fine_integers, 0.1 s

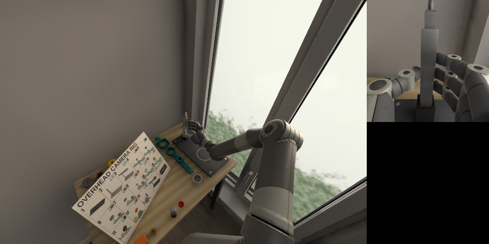R 783 189 137, 73 68 0, 68 -73 0, 18, tips 0 -23 174, 30 19 178, 0 19 178, -30 19 178. Base. Camera 25 162 831, 76 5 -65, 7 -100 0
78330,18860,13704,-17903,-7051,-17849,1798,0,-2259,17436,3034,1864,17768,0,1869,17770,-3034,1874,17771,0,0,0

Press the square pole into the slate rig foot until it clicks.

78352,18867,13212,-17895,-7038,-17850,310,0,1511,15354,3034,-429,16773,0,-426,16773,-3034,-349,16863,0,0,0
